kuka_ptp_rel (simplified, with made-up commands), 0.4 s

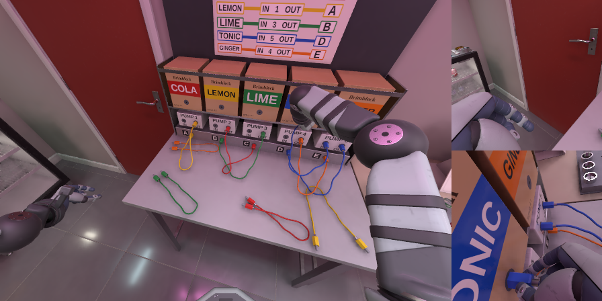R joints 116 17 46 54 62 2 92, 724 -310 250, 89 4 -45, -26 -76 -59, 0, tips 12 42 99, 11 65 106, 6 38 53, -9 36 48. L joints 138 114 67 138 75 29 -3, 399 413 190, 53 -37 -76, -58 -82 0, 16, tips 13 -19 105, 13 -60 105, 6 -36 62, -8 -34 56. Torso joints 812. Base. Head 0 45. Camera 129 4 648, 71 0 -71, 0 -100 0

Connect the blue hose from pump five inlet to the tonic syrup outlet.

R: PTP_REL {A1 1.73, A2 3.48, A3 0.68, A4 7.96, A5 0.52, A6 3.70, A7 2.98}
R: GRIP(18.0)
R: SET_thumb({thumb_x -5.1, thumb_y -50.8, thumb_z 23.4})
R: SET_index({index_x -11.6, index_y 49.4, index_z 32.9})
R: SET_middle({middle_x -1.0, middle_y -1.3, middle_z 9.4})
R: SET_ring({ring_x 0.9, ring_y -2.0, ring_z 8.4})
L: PTP_REL {A1 0.07, A2 0.84, A3 0.63, A4 0.17, A5 0.30, A6 -0.42, A7 -0.56}
SET_base({forward 0.4, left -0.1, turn_left 0.01})
